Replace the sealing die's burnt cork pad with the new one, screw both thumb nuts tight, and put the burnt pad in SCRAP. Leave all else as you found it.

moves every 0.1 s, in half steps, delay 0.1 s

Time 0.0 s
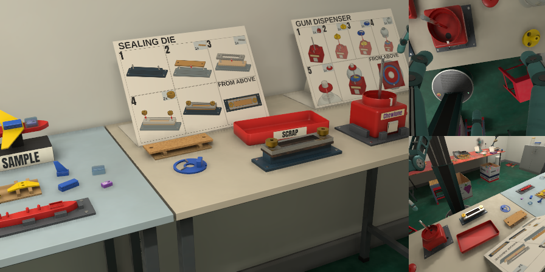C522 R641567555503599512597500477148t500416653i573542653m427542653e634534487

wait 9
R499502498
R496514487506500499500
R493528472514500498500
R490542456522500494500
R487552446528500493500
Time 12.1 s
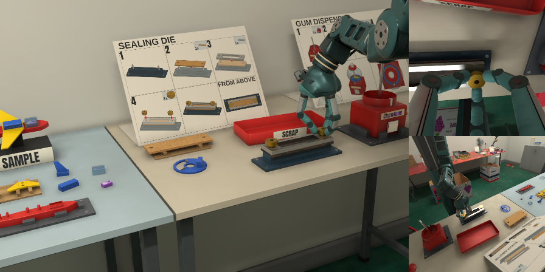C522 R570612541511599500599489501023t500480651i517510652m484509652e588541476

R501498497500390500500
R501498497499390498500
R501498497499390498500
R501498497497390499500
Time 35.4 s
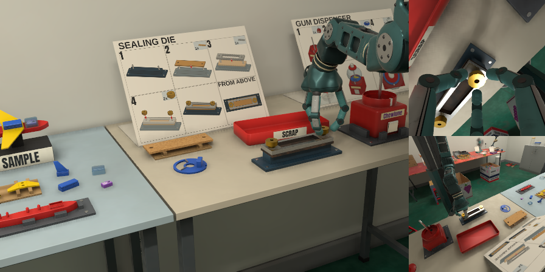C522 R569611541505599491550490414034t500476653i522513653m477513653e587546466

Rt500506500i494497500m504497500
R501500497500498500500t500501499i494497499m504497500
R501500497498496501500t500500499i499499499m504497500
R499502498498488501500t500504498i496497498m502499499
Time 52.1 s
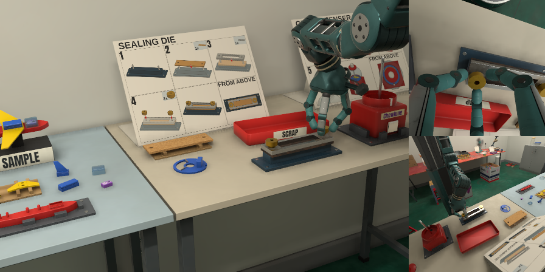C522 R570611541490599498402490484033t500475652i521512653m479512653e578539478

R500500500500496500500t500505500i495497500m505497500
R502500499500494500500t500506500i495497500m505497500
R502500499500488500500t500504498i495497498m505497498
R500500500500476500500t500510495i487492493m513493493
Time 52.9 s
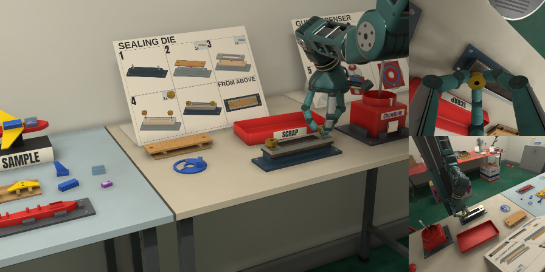C522 R570611541492599494419489442023t500479652i517510652m483510652e580542473

R500498500501412502500t500516493i479488488m520488488
R500498500501414502500t500517492i478488487m521488488
R500498500500426500500
R500498500502440499500
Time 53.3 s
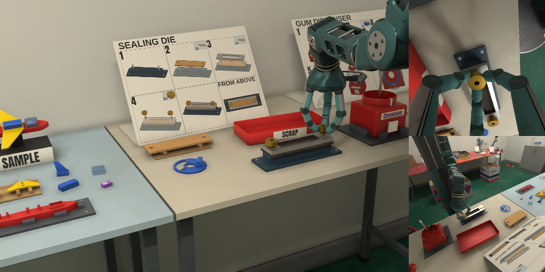C522 R570611541497599490469489406023t500479652i517510652m483510652e583545468

R500496500500466500500
R500496500500488500500
Rt500514493i482489489m518490490
Rt500512495i485491492m515492493
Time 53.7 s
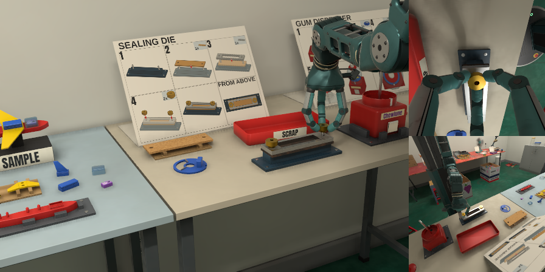C522 R570610541499599489490489401023t500479652i517510652m483510652e584546466

hold
hold
R495476494504500503500m515491492
R488450488512500506500
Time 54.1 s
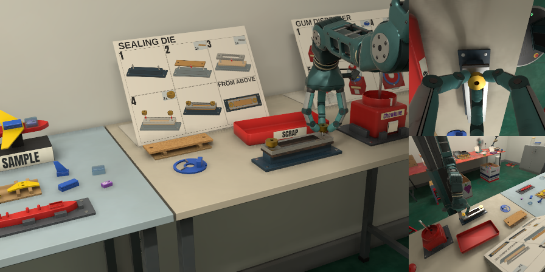C522 R569610541499599490490490401024t500479652i517510652m483510652e585546466

R474434479521500507500
R465428468529500510500t500514494i483490490m518490490
R458424463533498513500t500516493i480489489m520489489
R458424463536498514500t500517492i479488487m522488487
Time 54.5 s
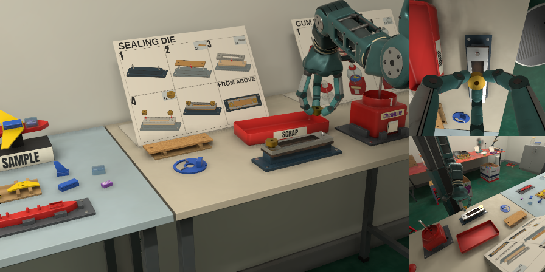C522 R563596537493599508490507401023t500479652i517510652m483510652e586550455

R457426465536500514500
R457426465534500515500
R454426464536498514500
R454436464532496511500
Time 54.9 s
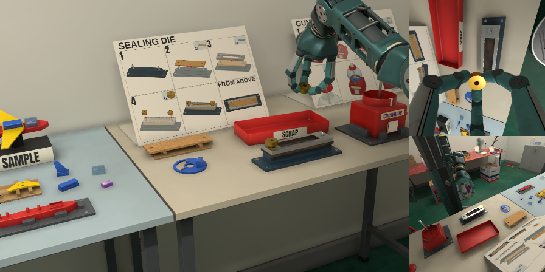C522 R554579530483593533489531406023t500479652i517510652m483510652e590553440

R451484464513490500500
R450538466494484487500
R454572473481480483500
R458580478475480481500
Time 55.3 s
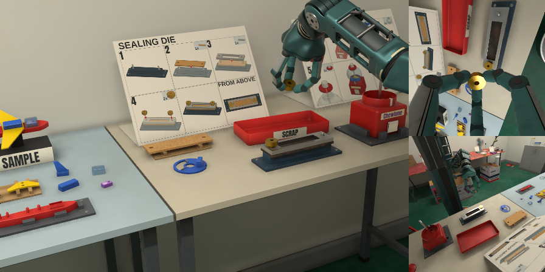C522 R544579522482591537498538407023t500479652i517510652m483510652e592553434

R461582479473480480500
R462582476473478482500
R464582475472478484500
R464580475472480484500
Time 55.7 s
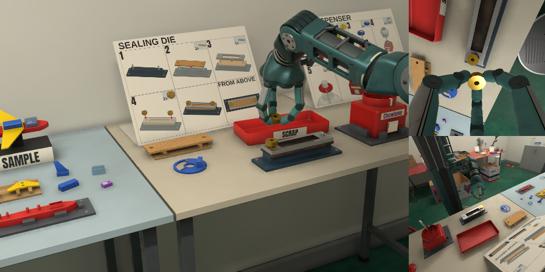C522 R535597517492598516517518403023t500479652i517510652m483510652e587553440

R463580478472480484500
R465578479473480486500
R472572483478484491500
R478562486484488494500
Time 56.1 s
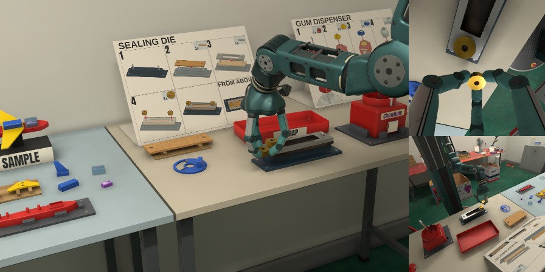C522 R528615512502600496532495405023t500479652i517510652m483510652e579550448

R489548492490494498500
R496532497
R502516499
hold
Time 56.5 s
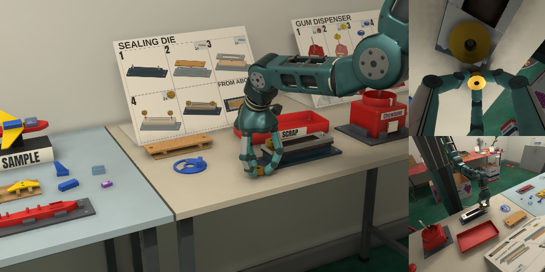C522 R526624510504599489535489407023t500479652i517510652m483510652e574548453

hold
hold
Rt500513494i484491491m516491491
R500500500500498500500t500504498i494497497m506497497
Rt500499500i501500500m499500500
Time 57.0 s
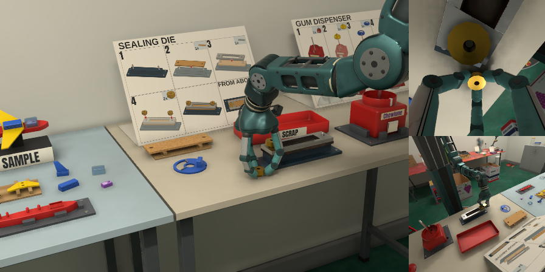C522 R526624510504599490535489407023t500479652i517510652m483510652e574548453

Rt500499500
Rt500498500i501501500m499501500
Rt500498500i501501500m498501500
Rt500494500i505503500m495503500
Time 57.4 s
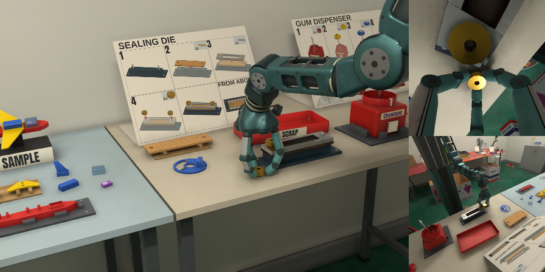C522 R526624510504599490536489407027t500478652i519511653m481511653e574548453

R500492500i504502500m496502500
R500470500t500491500i506503500m494503500
R503444505500506500500t500495500
R509424514502518499500t500498500
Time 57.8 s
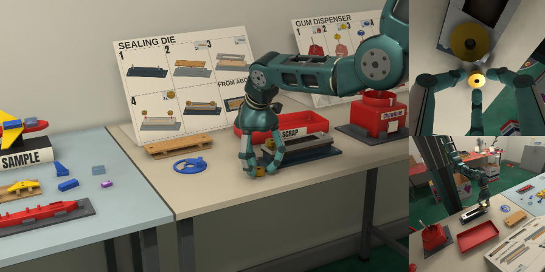C522 R526621510504599490536489407038t500471652i523514653m477513653e575549453

R515422522502530499500
R518442527502534499500
R517464532502536499500
R517482530502538499500
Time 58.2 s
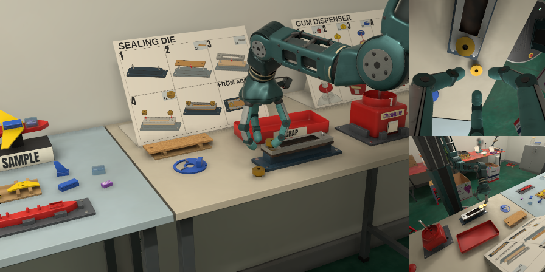C522 R529607514502600491518491402044t500469652i526515653m474515653e575549453

R517492530502538499500
R518496529502536499500
R518496527502534499500
R515494526502532499500
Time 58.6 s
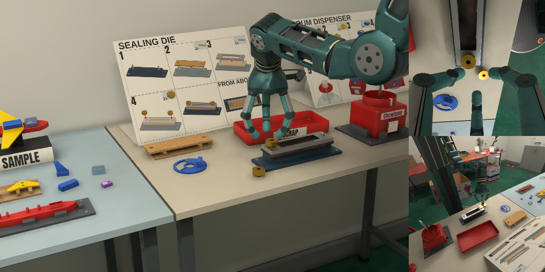C522 R532604521499600492490492401044t500469652i526515653m474515653e573547457

R512496521500526500500
R509502514500518500500
R506508508500510500500
hold
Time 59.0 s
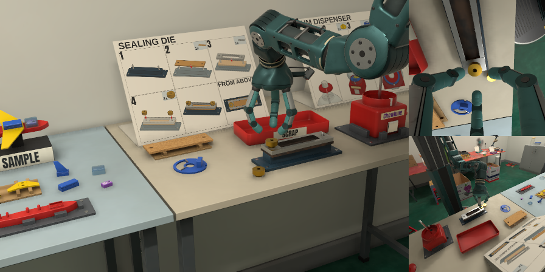C522 R535604525498600493471492405044t500469652i526515653m474515653e572546460

R500502500502502499500
R500500500
R500500500500500500500
R500506500
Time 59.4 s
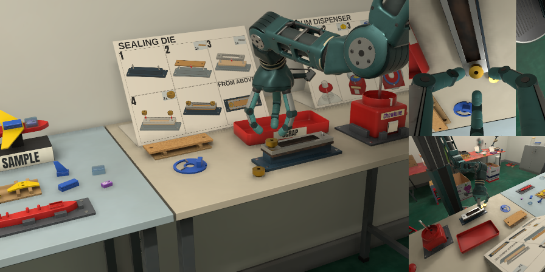C522 R535604526498600494469493405044t500469652i526515653m474515653e572546460

R500522500
R502536499
R500536500
R499528498
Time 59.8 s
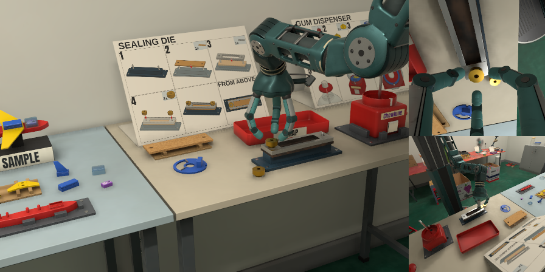C522 R536609526498600493469493405044t500469652i526515653m474515653e572546461

R499514498
hold
hold
R500500500500524500500t500501500i499499500m501499500
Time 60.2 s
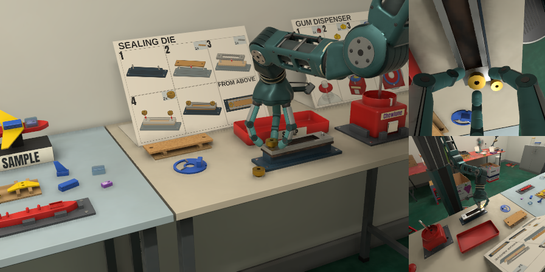C522 R535612525498600493469493405044t500469652i526515653m474515653e571545461

R500500500500550500500t500502500i496498499m504498499
R500500500500576500500t500508498i489494496m511494496
R500500500500594500500t500501500i497498499m503499499
R500498500500602500500i502501501m498501501
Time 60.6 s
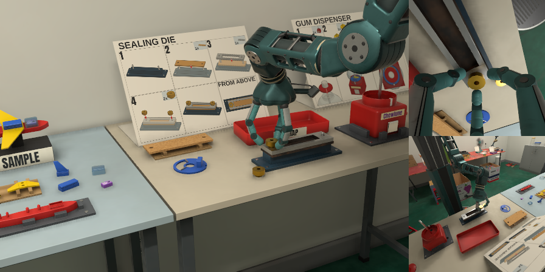C522 R536613525495600494440492421036t500472652i522513652m478513652e568544464

R500500500499604498500t500497501m494503502
R500500500499606498500m496502501
R500498500500606500500
R501498502500604500500
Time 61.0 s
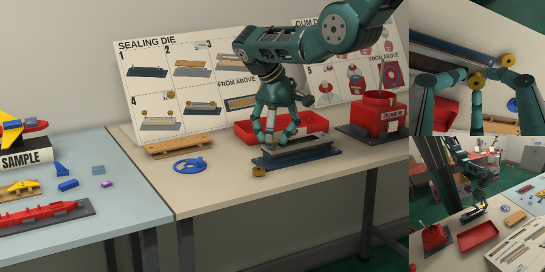C522 R535613525493600499401493485039t500471652i524514652m476514652e562536473

R501500502498604501500
R500498500498606501500
R502498499498606501500
R500500500500604500500
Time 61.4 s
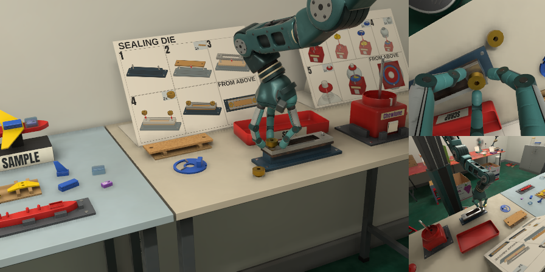C522 R535613525494600505419492559040t500471652i524514652m475514652e559528483

R500500500500604500500
R500498500500604500500
R500500500498606501500
R500502500498606501500
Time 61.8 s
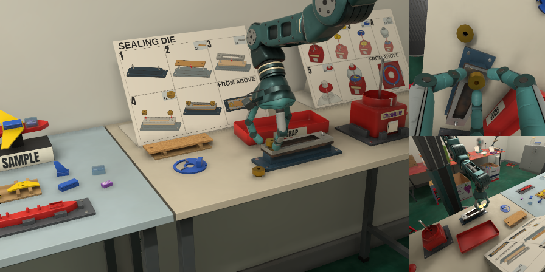C522 R535612525499600508483492598040t500471652i524514652m475514652e563528485

R500500500501606502500
R500500500501604502500
R502500499500604500500
R500500500500606500500
